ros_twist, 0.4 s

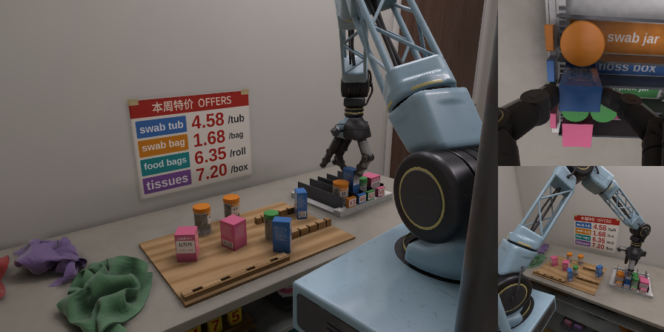R 574 -440 136, 1 0 -100, 100 -7 1, 41, tips 0 -34 175, 30 102 174, 0 30 177, -30 102 174. Camera -156 552 499, 76 -58 -28, -61 -79 -4

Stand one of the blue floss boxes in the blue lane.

twist: {linear: {x: -0.008, y: -0.001, z: -0.070}, angular: {x: 0.00, y: 0.00, z: 0.00}}
gripper: {position: 0.026}
thumb: {thumb_x: 0.000, thumb_y: 0.000, thumb_z: 0.000}
index: {index_x: 0.000, index_y: 0.000, index_z: 0.000}
middle: {middle_x: 0.000, middle_y: 0.000, middle_z: 0.000}
ring: {ring_x: 0.000, ring_y: 0.000, ring_z: 0.000}
